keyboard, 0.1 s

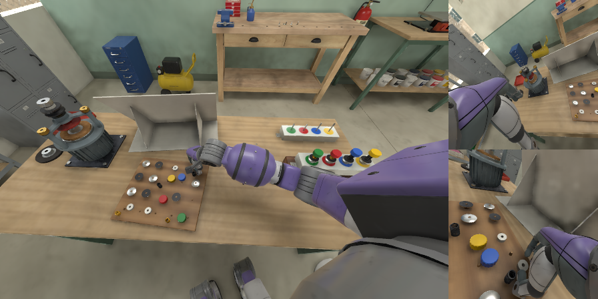R -127 551 321, -14 99 -9, -54 0 84, 17, tips 17 24 106, 17 70 107, 6 43 74, -10 40 66. L -456 137 8, 0 100 0, 41 0 -91, 96, tips 15 12 123, 21 -106 124, 4 -106 125, -12 -107 122. Base. Head -24 53. Camera 567, 0 80 60, 100 0 0

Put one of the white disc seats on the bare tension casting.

R> f1
